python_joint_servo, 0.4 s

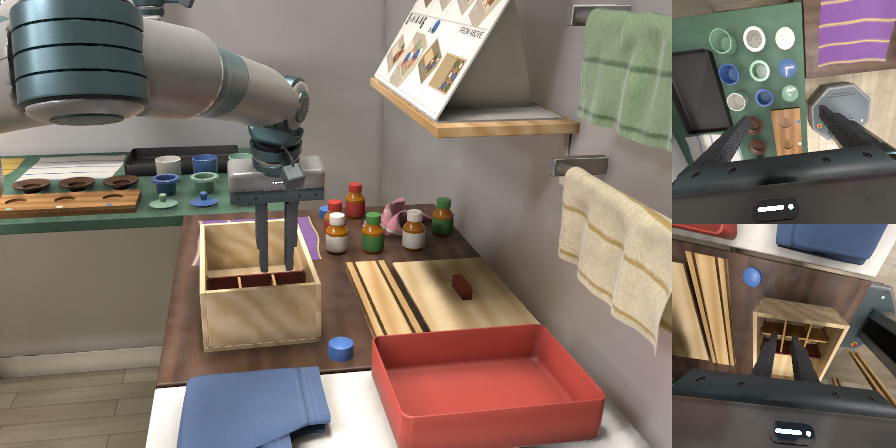R joints 111 45 -117 111 -72 62 -32, 567 -191 123, 0 24 -97, -100 1 0, 26. L joints 6 101 16 125 112 -102 38, 371 482 272, 0 0 -100, 0 -100 0, 128. Torso joints 625. Base. Camera 476 -1122 532, 18 92 -35, 98 -19 0
right.servo_j([1.942, 0.788, -2.049, 1.936, -1.263, 1.074, -0.556])
right.gripper.move(0.026)
left.servo_j([0.109, 1.760, 0.281, 2.178, 1.956, -1.773, 0.665])
left.gripper.move(0.128)
torso.move(0.625)
base.move(0.000, 0.000, 0.000)

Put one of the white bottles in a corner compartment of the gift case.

right.servo_j([1.947, 0.782, -2.053, 1.913, -1.262, 1.099, -0.571])
right.gripper.move(0.035)
base.move(0.000, 0.000, 0.001)
